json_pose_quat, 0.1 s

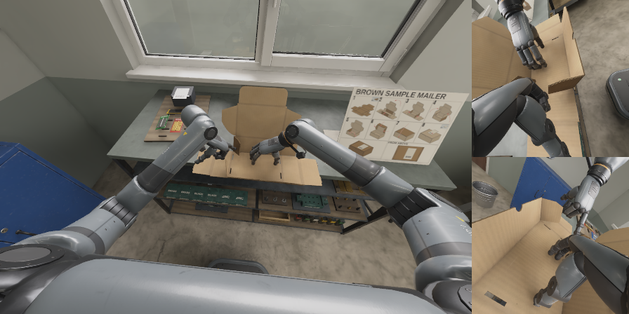R 550 -83 878, 1 2 -100, 3 100 2, 82, tips 17 -3 123, 28 95 125, 6 96 124, -17 96 121. L 511 128 913, -14 28 -95, -42 85 31, 47, tips 20 30 114, 24 -35 73, 6 -32 74, -22 -147 94. Base. Head 5 52. Camera 121 7 1445, 62 5 -79, 9 -100 0
{"right": {"position": [0.550, -0.083, 0.878], "rotation": [0.007, 0.015, 1.000, 0.008], "gripper": 0.082, "thumb": [0.017, -0.003, 0.123], "index": [0.028, 0.095, 0.125], "middle": [0.006, 0.096, 0.124], "ring": [-0.017, 0.096, 0.121]}, "left": {"position": [0.511, 0.128, 0.913], "rotation": [0.035, 0.223, -0.962, -0.155], "gripper": 0.047, "thumb": [0.020, 0.030, 0.114], "index": [0.024, -0.035, 0.073], "middle": [0.006, -0.032, 0.074], "ring": [-0.022, -0.147, 0.094]}, "base": [0.000, 0.000, 0.000], "head": [0.089, 0.907]}

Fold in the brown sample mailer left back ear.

{"right": {"position": [0.550, -0.085, 0.865], "rotation": [0.001, 0.013, 1.000, 0.012], "gripper": 0.067, "thumb": [0.016, 0.008, 0.124], "index": [0.028, 0.096, 0.125], "middle": [0.006, 0.092, 0.126]}, "left": {"position": [0.518, 0.100, 0.902], "rotation": [0.038, 0.239, -0.958, -0.155], "gripper": 0.049, "thumb": [0.019, 0.031, 0.113], "index": [0.024, -0.037, 0.070], "middle": [0.006, -0.034, 0.071], "ring": [-0.022, -0.150, 0.088]}}
